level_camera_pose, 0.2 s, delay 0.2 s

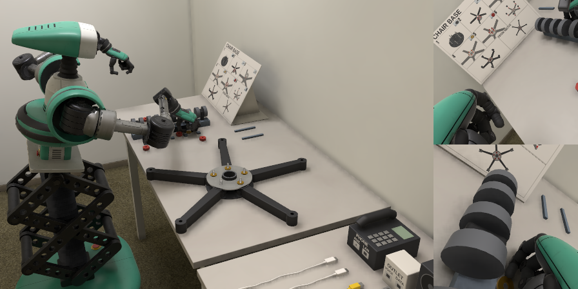R -151 958 1955, 0 100 3, 98 0 19, 8, tips 18 30 107, 18 63 108, 6 44 66, -9 41 59, -21 40 53. L -472 771 2223, 1 100 1, -99 1 -12, 21, tips 17 -22 107, 17 -72 108, 7 -44 75, -9 -40 66, -22 -39 60. Base. Camera 954, -1 46 89, 100 3 0
R462739739500600503598500519008t500500500i500500500m500500500r500500500l500500500 L382693806501600501401501488021t500500500i500500500m500500500r500500500l500500500 B500500500

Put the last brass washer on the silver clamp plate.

R462737739500600503598500519000t500502498i501495499m500501499r499501499 Lt499499500i500501500m499500500r500501500l500500499
